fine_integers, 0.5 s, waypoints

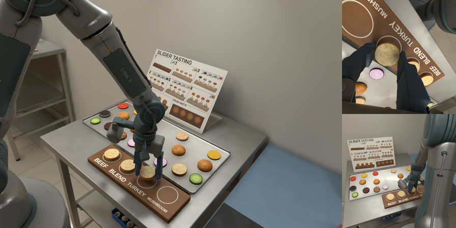R 262 -318 59, 1 11 -99, 10 99 11, 53. Base. Camera -321 -434 648, 85 4 -52, 8 -99 6
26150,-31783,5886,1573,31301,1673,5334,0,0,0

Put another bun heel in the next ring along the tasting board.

25857,-31582,5330,1558,31327,1740,4749,90,61,-6
